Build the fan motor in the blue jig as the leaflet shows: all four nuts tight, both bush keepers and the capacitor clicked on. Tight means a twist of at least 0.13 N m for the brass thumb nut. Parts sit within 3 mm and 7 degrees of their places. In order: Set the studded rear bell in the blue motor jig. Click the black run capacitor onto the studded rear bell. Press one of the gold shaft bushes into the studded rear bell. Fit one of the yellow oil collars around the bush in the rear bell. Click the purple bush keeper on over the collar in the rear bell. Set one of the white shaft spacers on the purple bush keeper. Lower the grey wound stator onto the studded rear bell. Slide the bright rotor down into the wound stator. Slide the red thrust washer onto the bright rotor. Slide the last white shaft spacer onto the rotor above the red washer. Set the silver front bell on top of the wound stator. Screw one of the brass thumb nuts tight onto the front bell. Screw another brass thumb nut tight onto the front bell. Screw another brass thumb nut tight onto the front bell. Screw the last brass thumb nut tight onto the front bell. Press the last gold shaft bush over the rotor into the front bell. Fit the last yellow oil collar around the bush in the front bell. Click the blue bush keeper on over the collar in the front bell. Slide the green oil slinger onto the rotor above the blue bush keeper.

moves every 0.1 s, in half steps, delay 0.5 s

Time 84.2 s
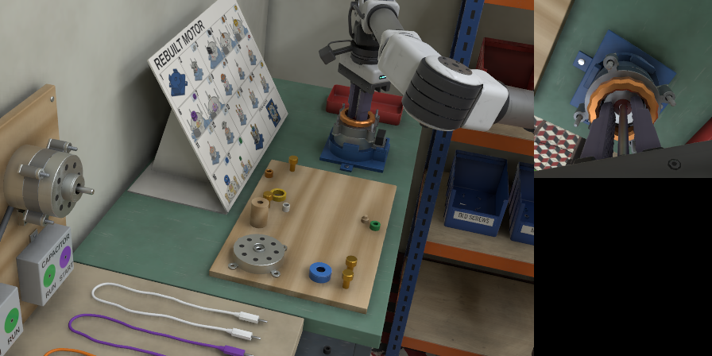C531 R557663578499600500452500587023e569605489

R500458500
R500430500
R498414498
R487408484
R476414463500502500500
R458446430500504500500
R442480402500506500500
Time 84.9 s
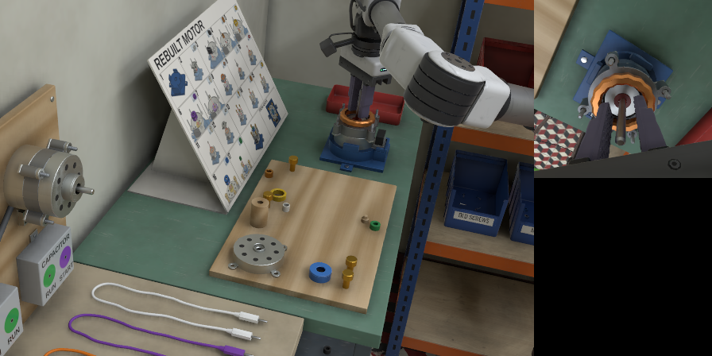C531 R557657578499600500452500587025e570603489

R433500387500508500500
R431502385500510500500
R433502387500510500500
R433506387498510500500e539504451
R434522389498510500500e540494457
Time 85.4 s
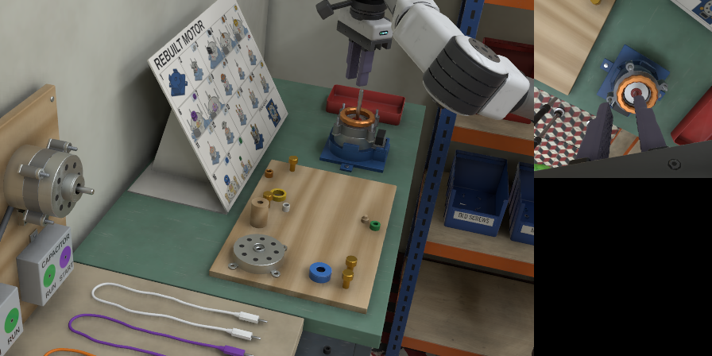C531 R551638568499600500453500588025e575596485

R437538395498508500500e533508462
R445562408500508500500
R456582424500508500500
R469592448500508500500
R481590469498506502500
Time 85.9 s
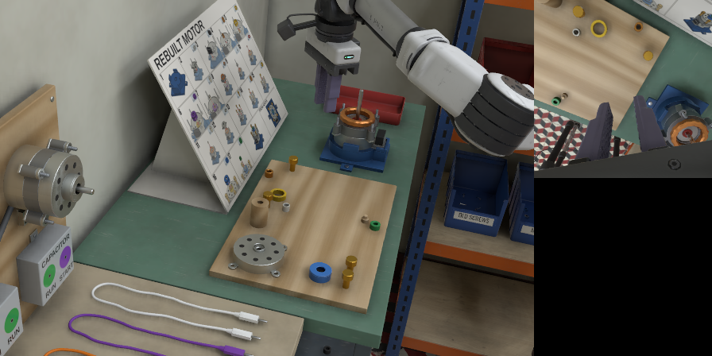C531 R534639538500600500461500592025e584602468

R489580483498504502500
R497568492500504500500
R499552496500502500500
R500536500
R500518500
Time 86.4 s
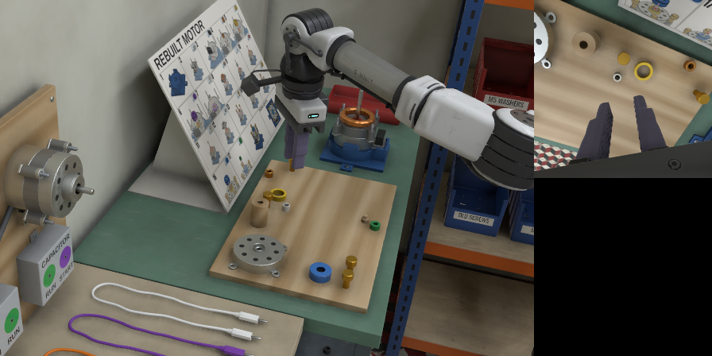C531 R522658519500600501468500595025e589610460

hold
R500500500
hold
R500502500
R500512500
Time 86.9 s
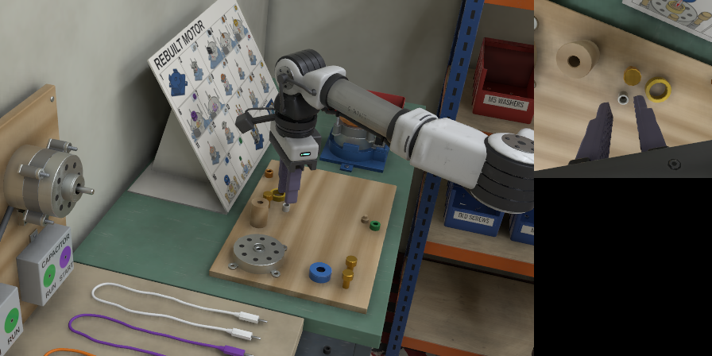C531 R521672517500600500470500595025e589618458

R500522500
R500524500
R500520500
R500512500
R500508500
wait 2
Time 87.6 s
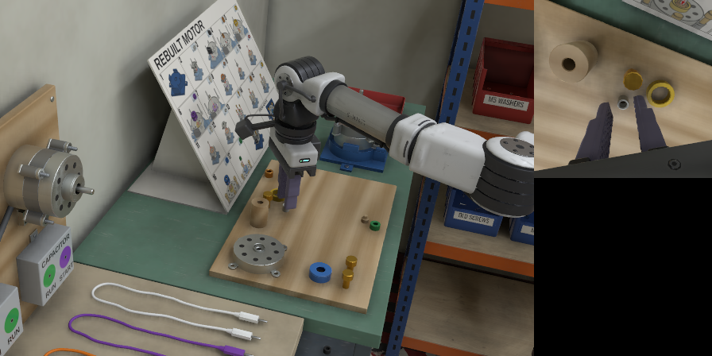C531 R521675517500600500469500595025e589620458

R500500500500502500484
hold
R500500500500500500500
hold
hold
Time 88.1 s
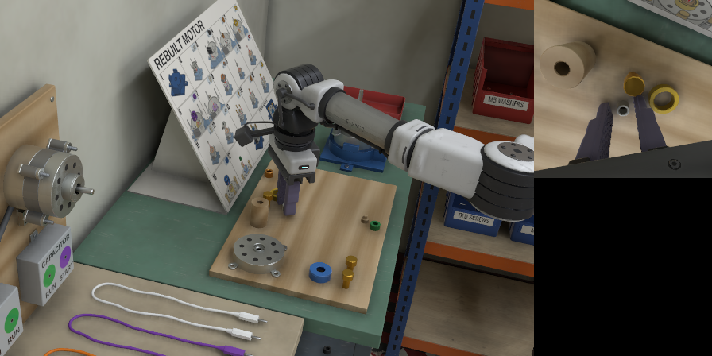C531 R521678517500600500469500595025e589621458

hold
hold
hold
R500482500
R500460500
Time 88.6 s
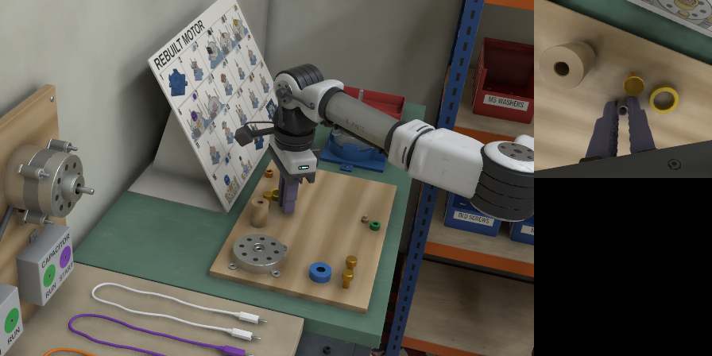C531 R521678517500600500470500595012e589621458

R503436504
R505420507
R511402520
R520394535
R533400557
R543416576
R551438591
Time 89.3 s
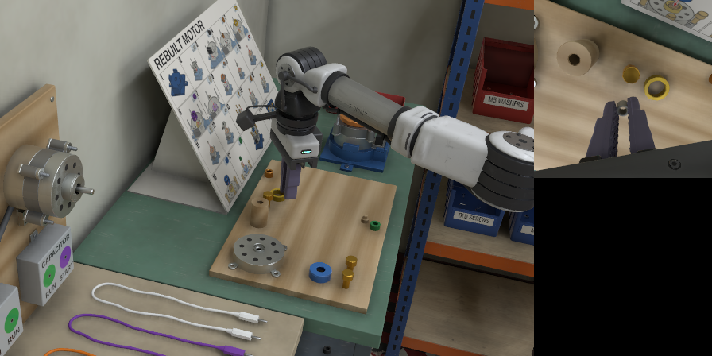C531 R521669518500600500470500595012e589618458

R558456600
R561474606
R562488608
R562496608
R559500602
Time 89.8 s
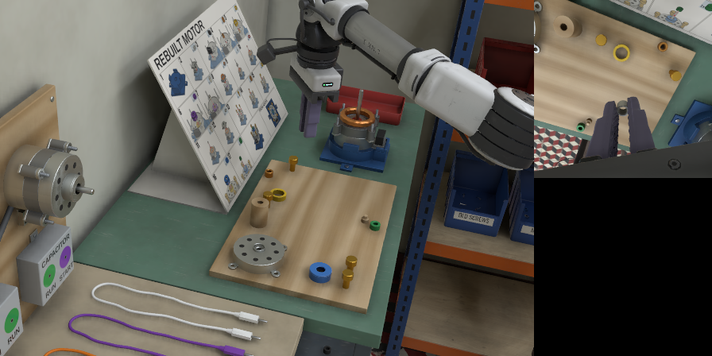C531 R529644531499600500470500595012e587605463

R553500591
R547502580
R539502567
R531504554
R520508537
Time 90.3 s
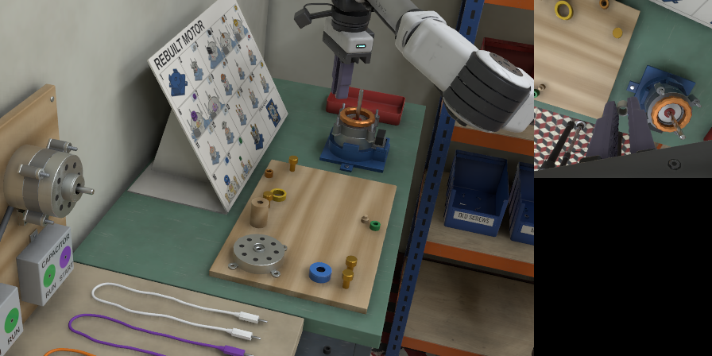C531 R545639558499600500470500595012e580597475

R511514520
R505510507
hold
R500500500
hold
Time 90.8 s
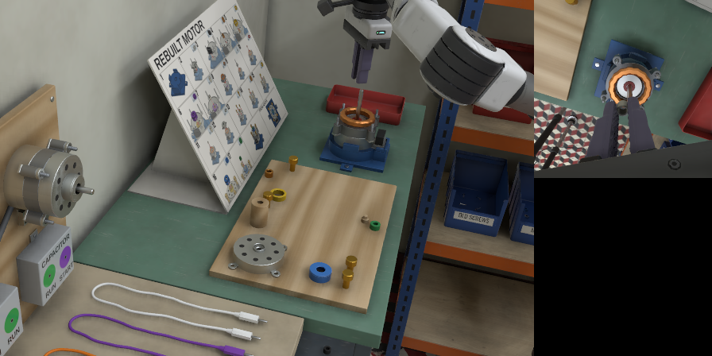C531 R555640576500600500470500595012e574594488

R500502500
R502506500
R504512499
R504518499
R502522500
R500526500
R500530500
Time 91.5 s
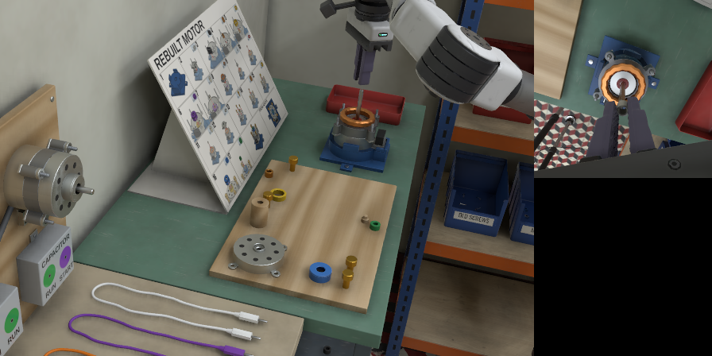C531 R556642578500600500470500595012e573594490

R500542502
R502554502
R502552500e495516497
R502544500
R500530500
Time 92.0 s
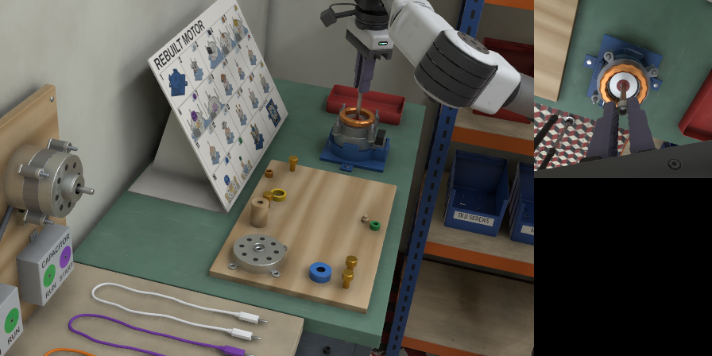C531 R557647578500600500470500595012e572596490

R500518500
R500510500
R500506500
R500504500
hold
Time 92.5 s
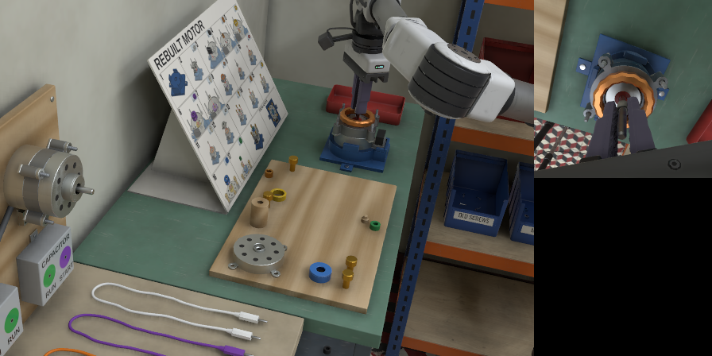C531 R557658578500600500470500595012e571601489

hold
R500502500500500500510
R500500500500500500508
hold
hold
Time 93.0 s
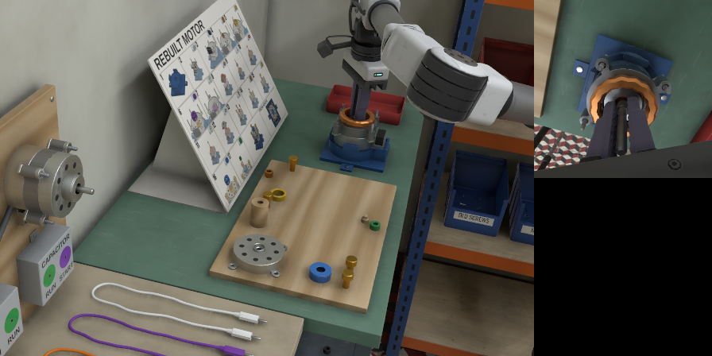C531 R557661578500600500470500595012e570602489

hold
hold
hold
hold
R500482500
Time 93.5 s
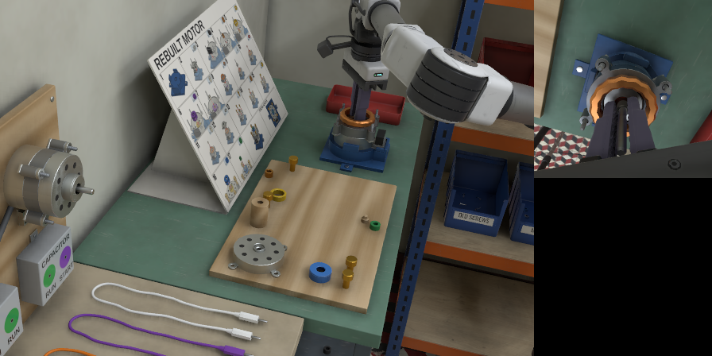C531 R557661578500600500470499595015e570602489

R500460500
R500434500
R498418498
R494404491500498500500
R488402476500494500540
R470432440500486500540
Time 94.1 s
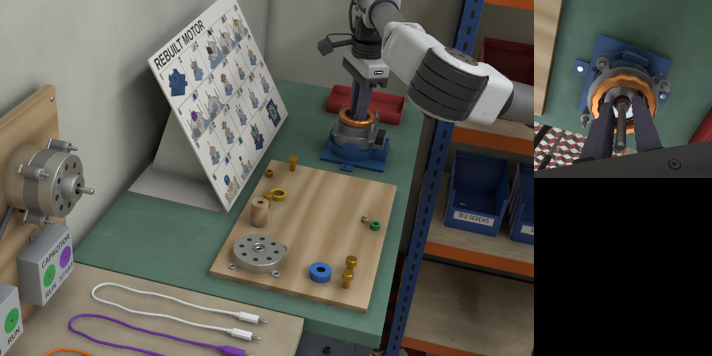C531 R557659578500600500470499595020e571601489

R453470406500480500540
R441496386500474500540
R441500384500470500540
R443502383500468498540
R443500383500466500534e544504444
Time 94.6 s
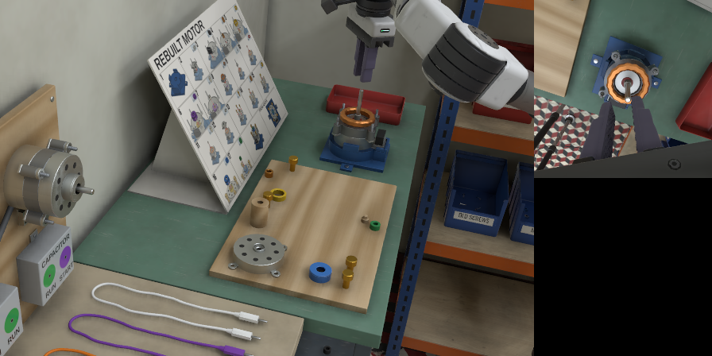C531 R556637575499600501467499595020e574593488

R441502384498464500500
R441500386498464500500
R443504385500462500500
R443506385500462500500
R443510385498462500500
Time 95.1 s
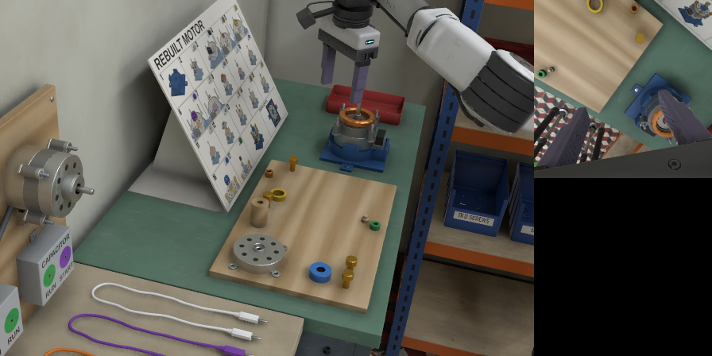C531 R541635546500600501445499583083e585595471

R442518388498464500500
R444534389498464500500
R447548395498466500500
R453564406498468502500
R461578423500472502500
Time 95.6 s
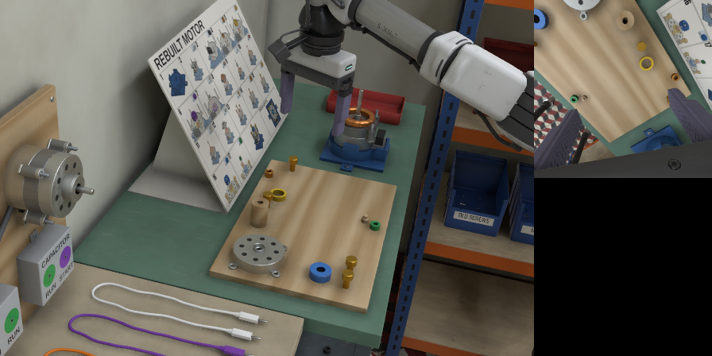C531 R526636516500600501420499560096e594597460

R471586444500476500500
R480584465498480500500
R489576482498484502500
R496564490500488502500
R497548496
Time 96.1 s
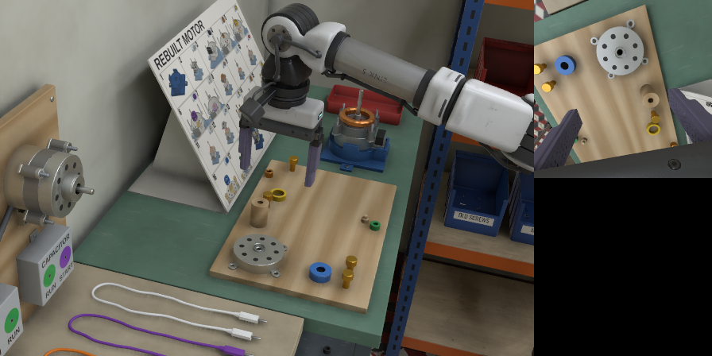C531 R513648489500600500406500533096e596603457

R498534500500496500500
R500518500
R500506500
hold
hold
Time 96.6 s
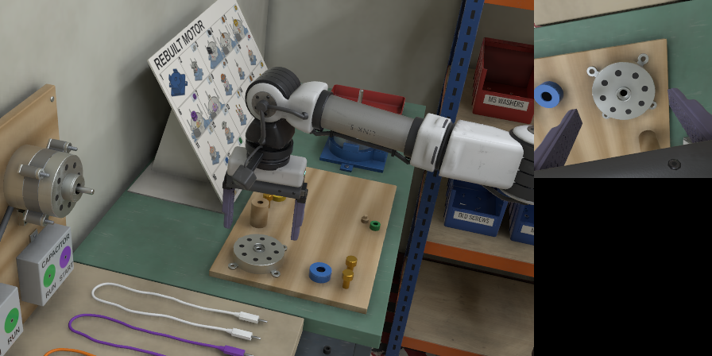C531 R509667482500600501402500519096e595613454

R500516500
R500530500
R500536500
R500528500
R500518502
R500510500
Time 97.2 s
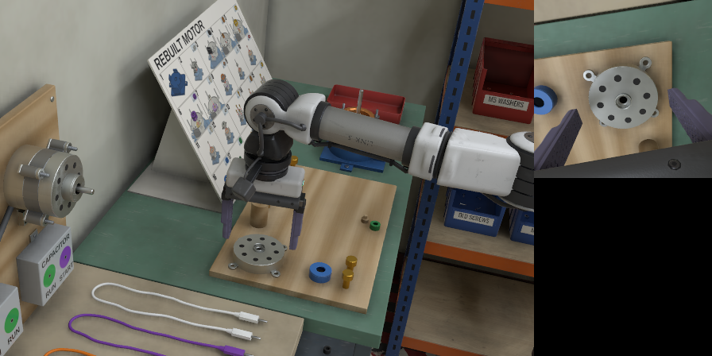C531 R509670482500600500402500518096e595615454

hold
hold
R500500500500502500478
hold
hold
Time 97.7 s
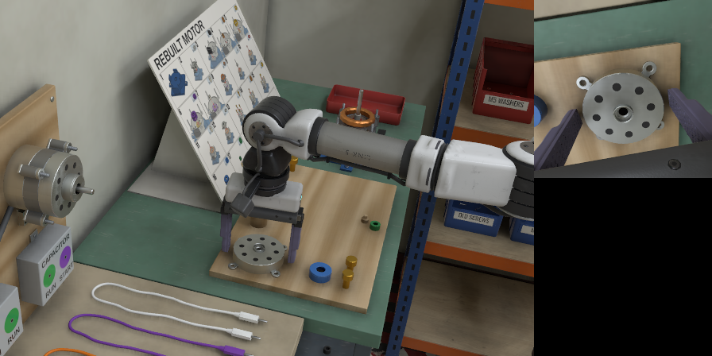C531 R509677482500600501402500518096e595618453

hold
hold
hold
hold
hold
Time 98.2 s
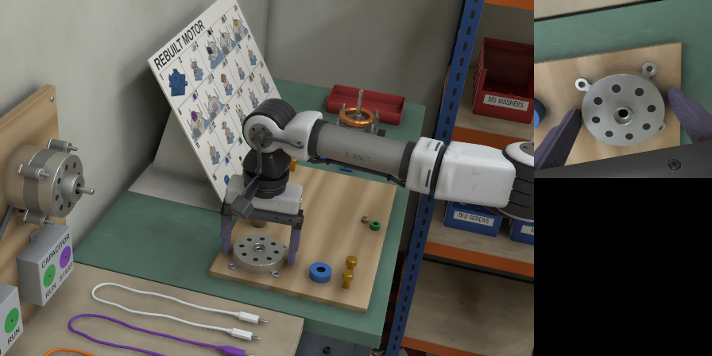C531 R509678482500600501402500518096e595618453

R500482500500500500490
R500462500
R501438504
R506424509
R512408524
R521402541500502500500
R530408562
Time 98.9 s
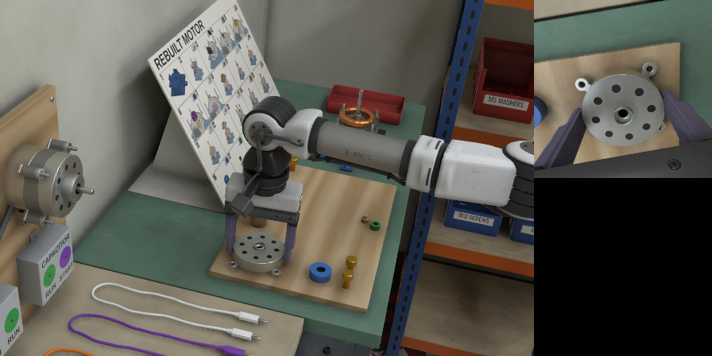C531 R509676482500600501402500518081e595618453

R539422579500502500500
R547440594
R551456601500502498500
R553472607502504498500
R554482609
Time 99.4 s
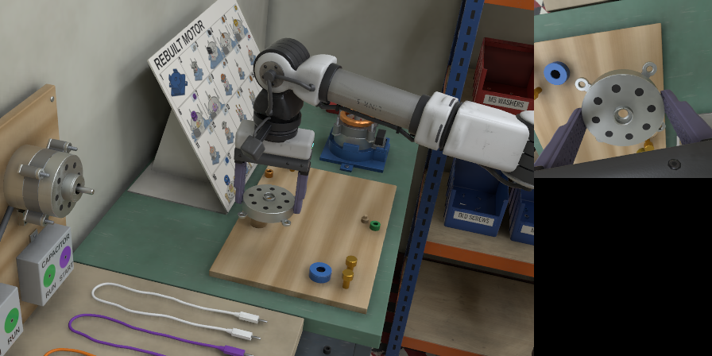C531 R512654488499600500402499519081e596608455

R554490609502502500500
R554494609500502500500
R554498609500502500500
R556500611
R556500611500504498500e456506543
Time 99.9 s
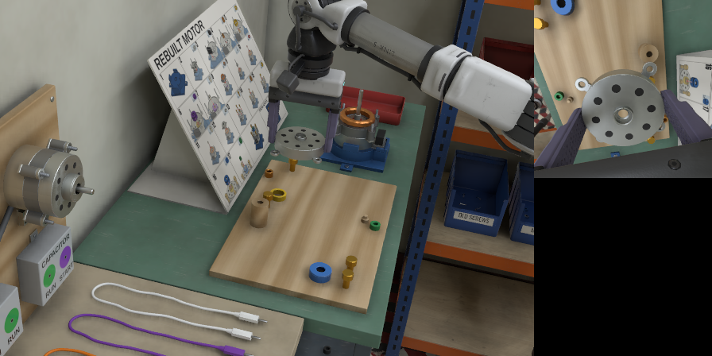C531 R525642513500600500402499521081e596598458

R554500609e451508550
R551500605
R550498599
R547500590502502500500e464496556
R539500579e460518551
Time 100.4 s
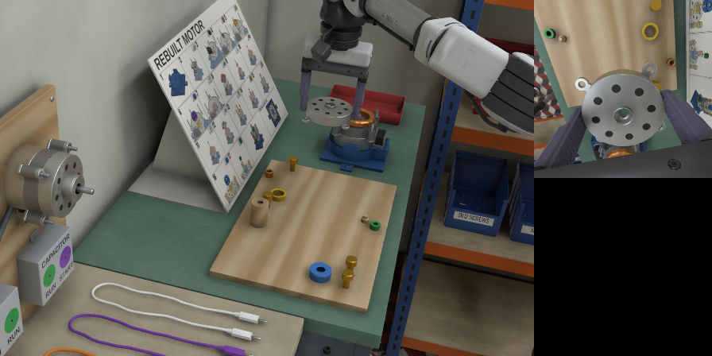C531 R539641542499600500403499523081e590593466

R531502566500502500500e463520546
R527502552
R520506537
R512510522
R504508510
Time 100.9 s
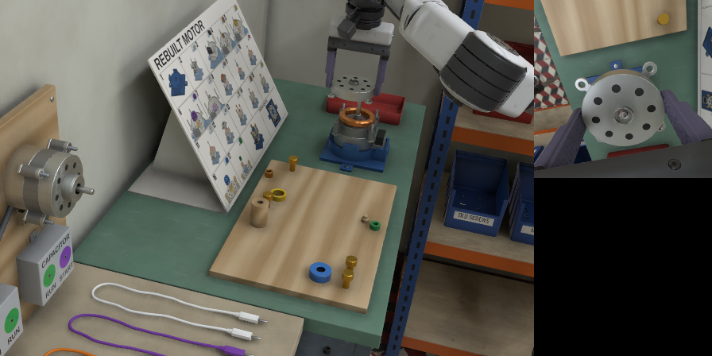C531 R552641567500600500403500525081e579592480

hold
hold
R500512500
R500524500
R500532500
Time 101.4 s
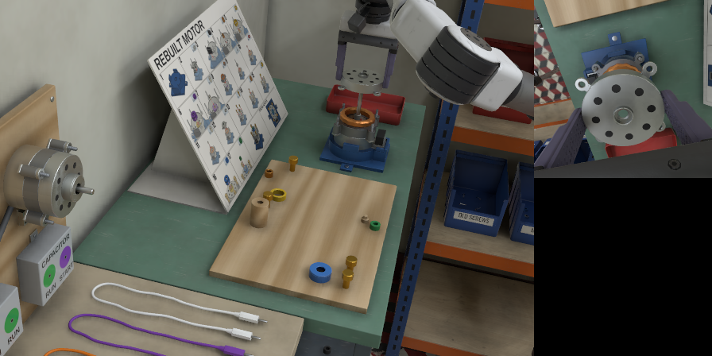C531 R557642578500600500403500525081e573594490

R500530500
R502530500
R502534502
R501544504
R500552502
R500544502
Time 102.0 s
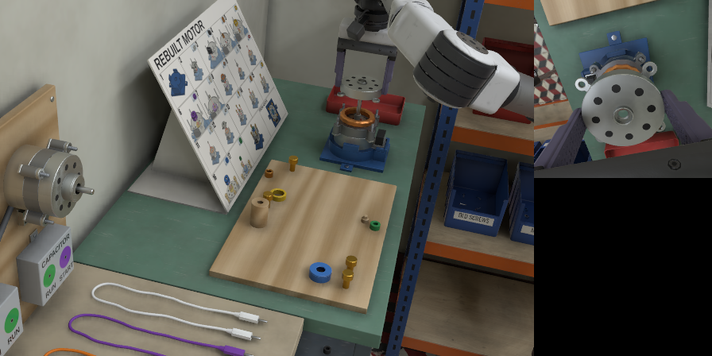C531 R557646578500600500403500525081e572596490

R502530500
R500516500
R500510500
hold
R500504502
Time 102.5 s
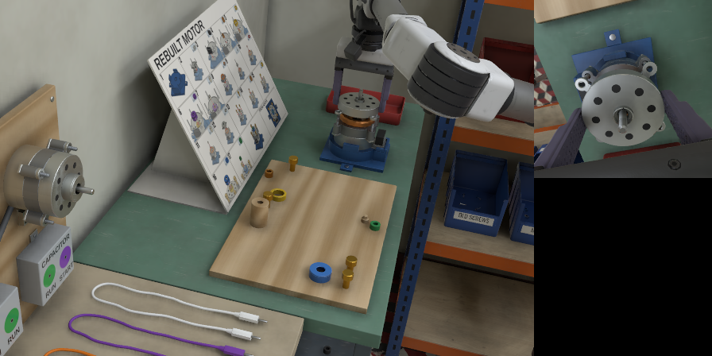C531 R557657578500600500403500525081e570601490

R500502502502500500500
hold
R500502500
hold
R500500500500500500500
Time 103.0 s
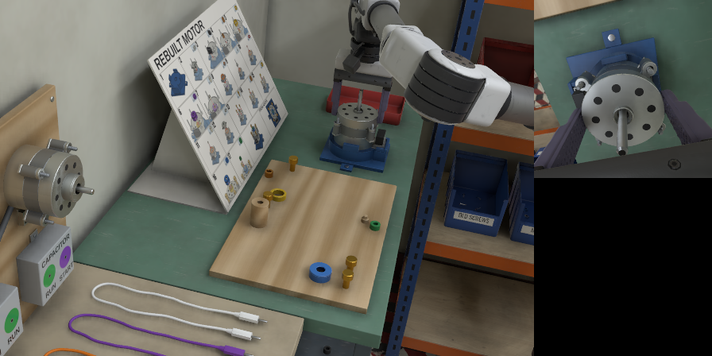C531 R557661578500600500403500525081e570603489

hold
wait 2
R500500500500500500511
hold
R500502500
hold
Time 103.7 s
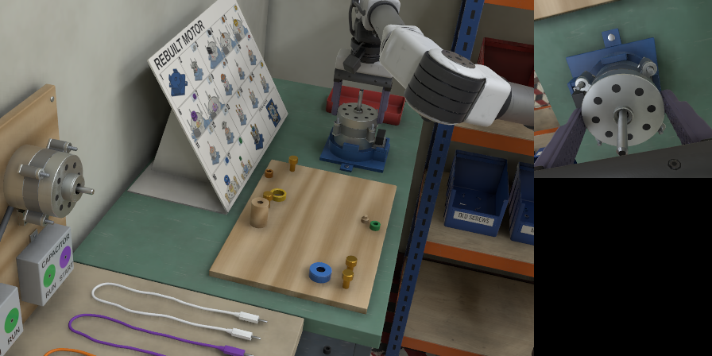C531 R557662578499600500403499525081e570603489

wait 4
R500484500
R500462500
R500438500
R495426497500496500460
R477432471500476500460
R454448440500452500460
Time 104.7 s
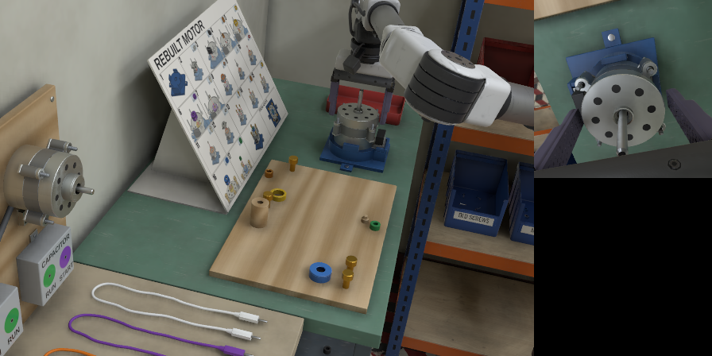C531 R557662578499600500403499525092e570603489

R439472423500434500460
R431490422500424500461
R424504431500422500500e513516468
R420512444500422500500e499530480
R422534456500422500500
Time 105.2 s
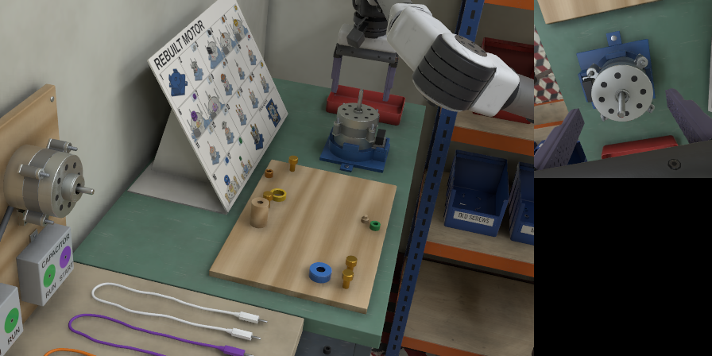C531 R556647576499600500402499519084e573596488

R430552465500422500500
R447568474500430500500
R465574483500440500500
R482570491498454502500
R491560495498466502500
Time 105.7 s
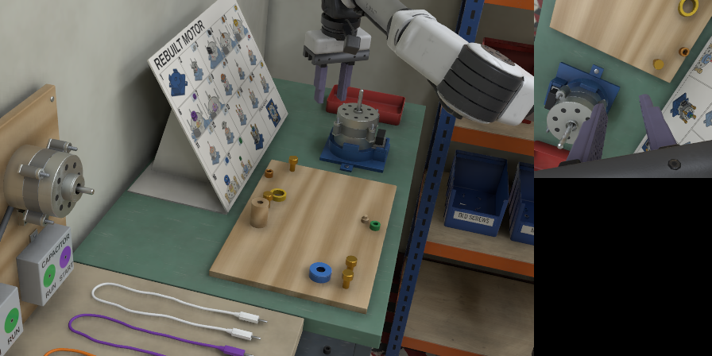C531 R538645558500600500410500456030e578597478

R498546498500480500500
R500534500500490500500
hold
R500504502
hold
